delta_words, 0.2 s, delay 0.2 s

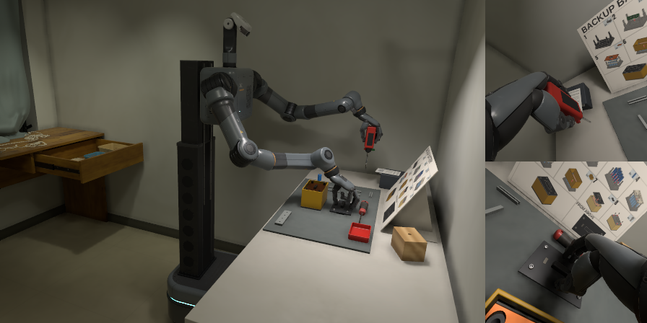R 446 579 1411, 0 100 1, 92 1 -39, 48, tips 16 15 123, 27 80 124, 6 80 124, -13 41 63. L 641 370 1734, 2 100 1, -98 2 17, 36, tips 13 -21 123, 26 -72 125, 6 -74 125, -14 -67 121. Base. Camera 613, 1 28 96, 100 -3 0

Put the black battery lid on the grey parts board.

R right 0 tipaway 0 open 48t501474499i502523500m500531499r500499504 L up 1 close 15t505468490i498520495m500513496r500500500 B500500500
